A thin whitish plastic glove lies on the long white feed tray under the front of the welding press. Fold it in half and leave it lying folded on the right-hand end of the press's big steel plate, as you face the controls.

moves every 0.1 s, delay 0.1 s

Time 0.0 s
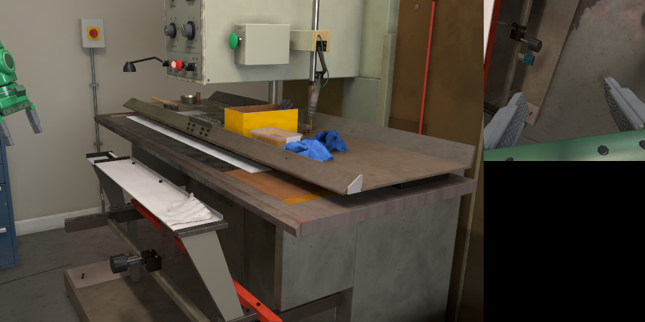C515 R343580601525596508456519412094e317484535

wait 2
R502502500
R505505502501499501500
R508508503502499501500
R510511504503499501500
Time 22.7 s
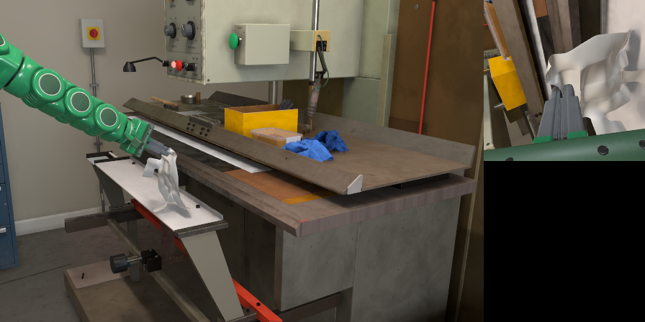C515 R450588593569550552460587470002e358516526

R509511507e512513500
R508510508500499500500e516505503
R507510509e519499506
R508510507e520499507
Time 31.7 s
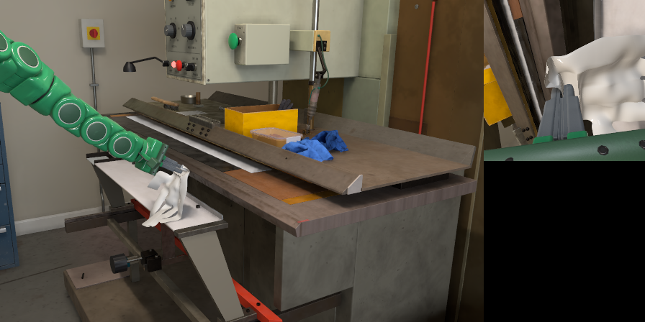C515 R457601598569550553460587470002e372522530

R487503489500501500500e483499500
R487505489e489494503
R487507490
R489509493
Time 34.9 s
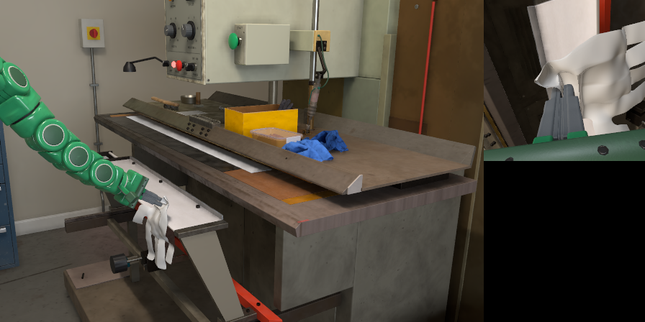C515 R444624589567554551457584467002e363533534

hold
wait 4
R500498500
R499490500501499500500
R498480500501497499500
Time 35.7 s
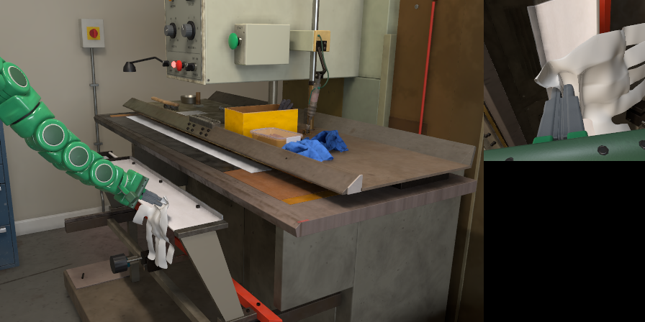C515 R444624589567554551457584467002e363533534

R497470499501496499500
R496463499501496498500
R495462499501496498500
R495460500501496498500
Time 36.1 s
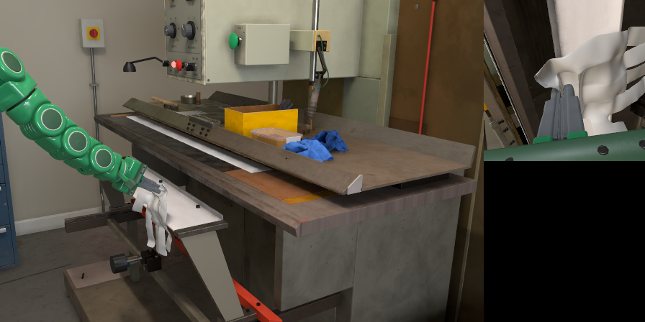C515 R443612589565553555460585466002e362523531

R495460501502494499500
R496462502502493499500
R496468507502489498500
R496471512502485498500
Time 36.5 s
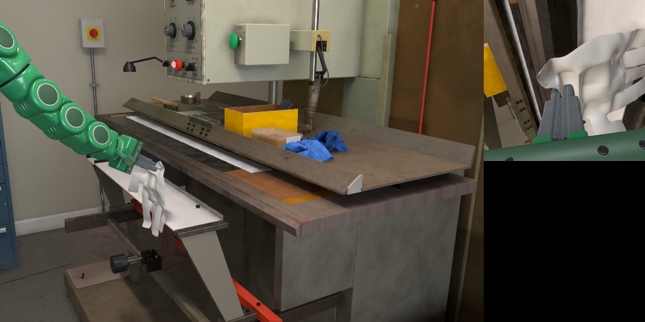C515 R440595589561550562464587465002e363509524

R496474514502482499500
R496475514502481499500e549478467
R495475514502481499500
R495476514503482499500
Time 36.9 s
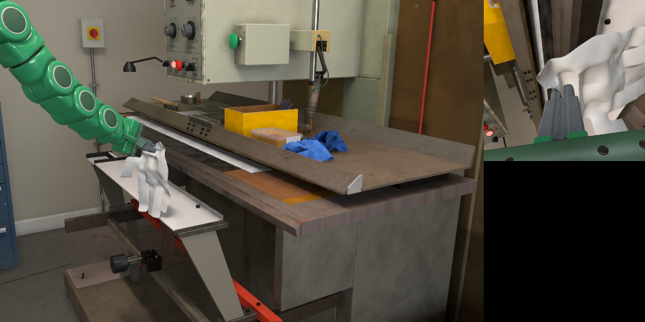C515 R438582596543546578477589460002e383496510

R497481513503483499500e540498474
R498487514502483499500e533503484
R500492517502483499500e527507496
R500497520502483499500
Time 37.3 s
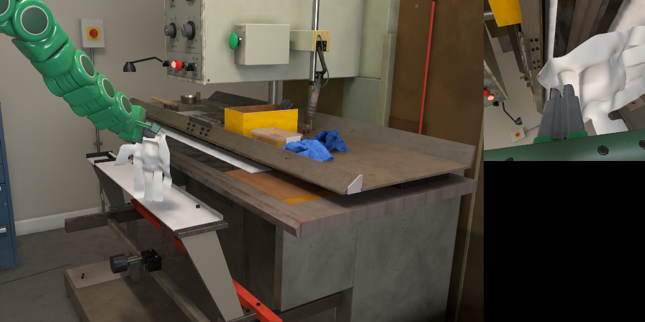C515 R436574601525543587487590458002e395495503

R500499521502482499500
R499499522502482500500
R499501520501483500500
R498501517501485500500
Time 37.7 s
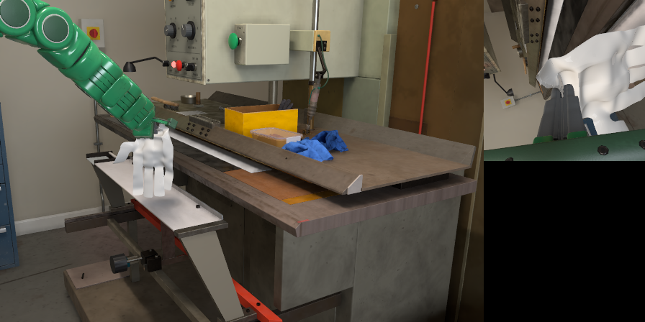C515 R436573611499542591500591458002e405502509

R498501514502488500500
R499501510502491501500
R499499506
hold
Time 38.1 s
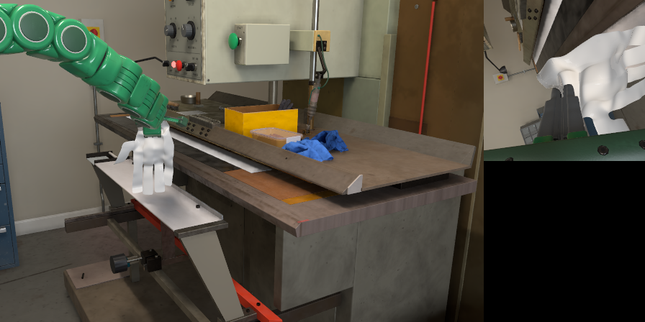C515 R435574616485541590507591460002e410507512

hold
hold
R500500500
hold
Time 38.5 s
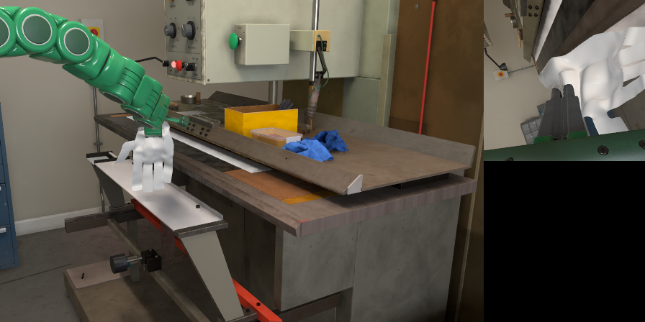C515 R435574616484540590507592460002e410507512

hold
hold
hold
hold
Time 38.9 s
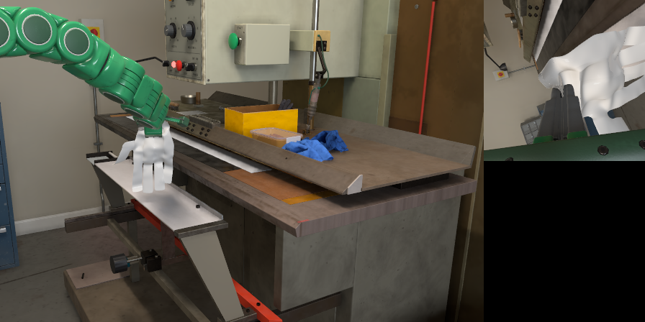C515 R435574616484540590507592460002e411507512

R503506503
R506513506500502499500
R508515507500503499500
R508515507499503500500
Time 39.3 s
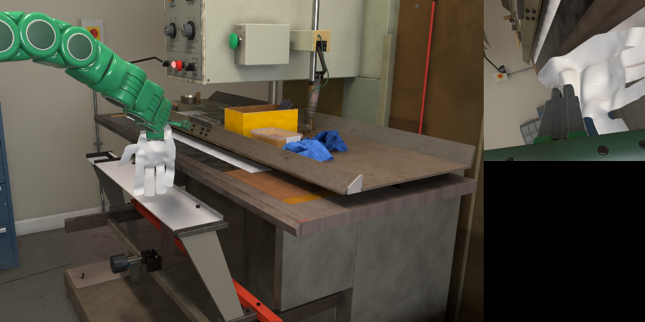C515 R436578618485540590506592460002e411510513

R509513501500503500500
R510511494500503499500
R511509488500503499500
R511509485500502500500
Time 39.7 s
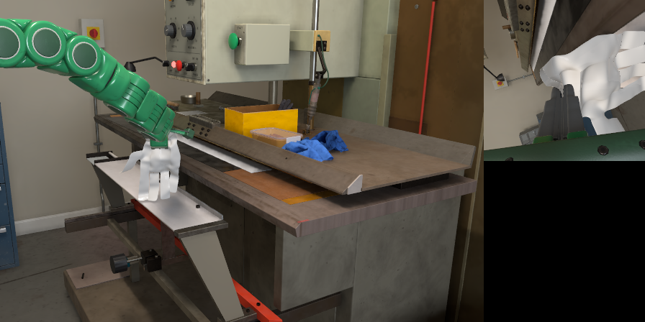C515 R441584617490541591505591460002e414514513

R510509483500502500500
R510509483500502500500
R510509484500502500500
R510510485499502500500
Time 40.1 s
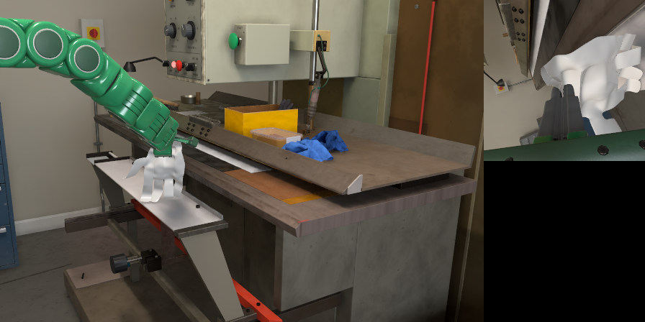C515 R446588609493540591504591460002e417516509

R509511486
R509513487500501500500
R509514487500501500500
R508514486500502500500
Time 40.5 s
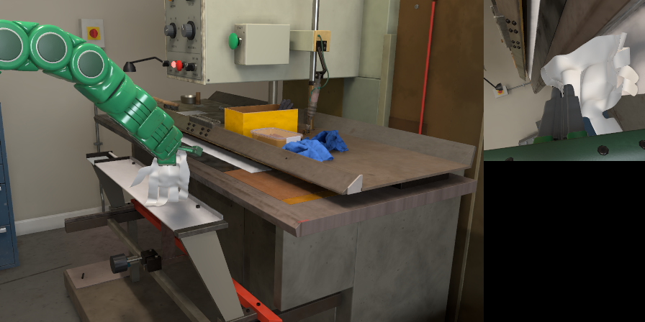C515 R449593604494541591503591459002e420518506

R507512487
R506510490
R504506494
hold
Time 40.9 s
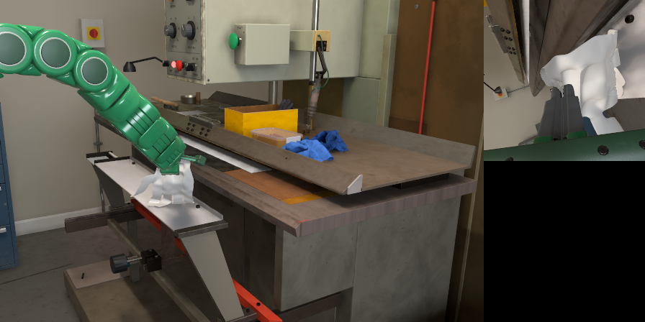C515 R452597599496541591502591459002e423520503

hold
hold
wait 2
R503507495499501500500
R506514490
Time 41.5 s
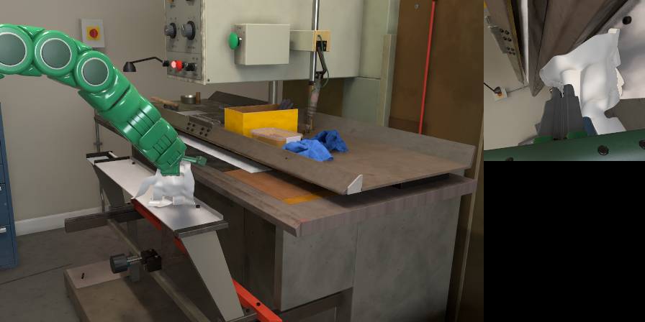C515 R452598599496541591502591459002e423521502

R507517488499500500500
R507517488499500500500
R507518487498501500500
R508518487
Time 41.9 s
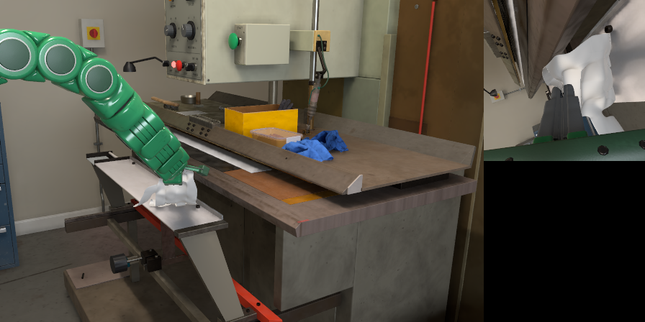C515 R455604595496542591502591458002e426525500

R507518488498500500500
R506517490498500500500
R506516492497500500500
R505517492497500500500
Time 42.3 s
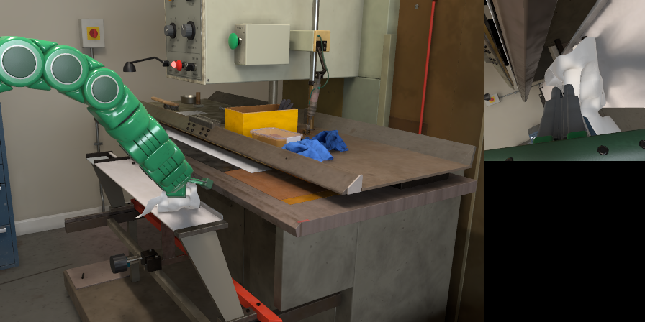C515 R458613589497545589502589455002e430530498

R504517493497500500500
R504517494497500500500
R503516495497500500500
R502516495497501500500
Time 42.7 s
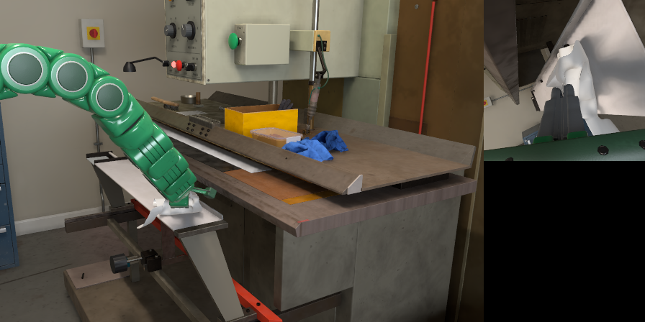C515 R460621586496549587502587451002e432534498

R502514497497501500500
R501512499497500500500
R501511499497500500500
R500510500497500500500
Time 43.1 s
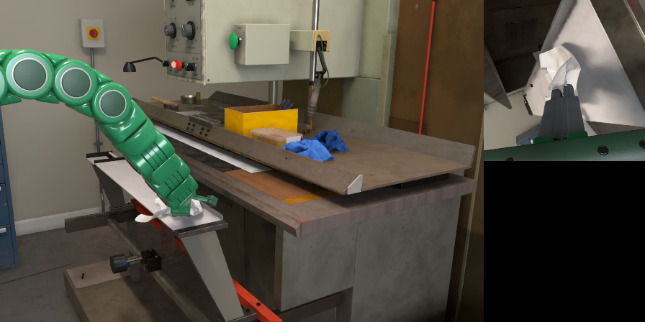C515 R461627585497553585502585447002e433537499

R500505500
hold
R501499500
hold
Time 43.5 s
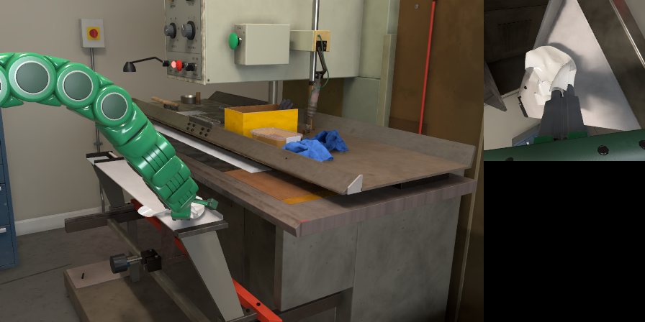C515 R461629585497555584501584445002e433538500

hold
hold
hold
hold
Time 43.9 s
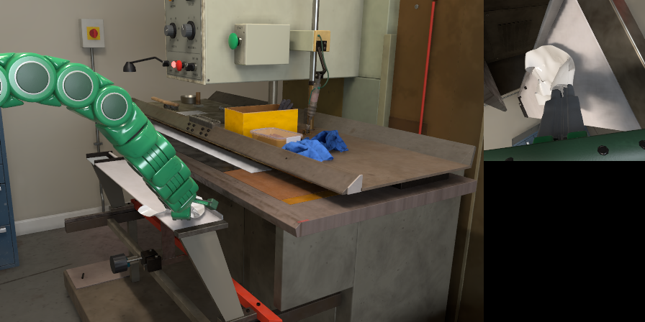C515 R461629585497555584502584445002e433538500

hold
hold
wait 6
R500500500500500500522
hold
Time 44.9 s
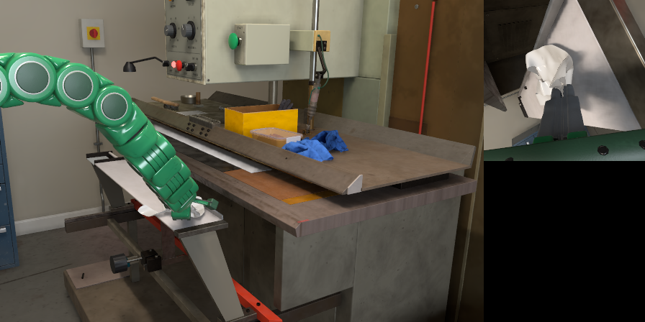C515 R461629585497555584502584445002e433538500

hold
hold
R500499499500500500503
R500498496500499500500
